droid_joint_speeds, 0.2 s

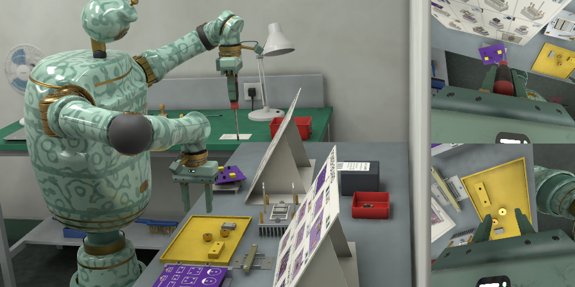R joints 100 40 -107 127 -125 92 -28, 361 -149 115, -2 -2 -100, -100 4 1, 50. L joints 121 59 -90 123 156 -125 112, 373 252 319, -1 1 -100, 5 -100 -1, 29. Torso joints 333. Base. Camera 873 -1646 754, -28 92 -29, 96 26 -8

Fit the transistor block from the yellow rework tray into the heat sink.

[-0.21, -0.81, 0.10, -0.73, 0.03, -0.04, 0.05, 0.55, 0.00, 0.00, 0.00, 0.00, 0.00, 0.00, 0.00, 0.82, 0.000, 0.000, 0.000, 0.00]
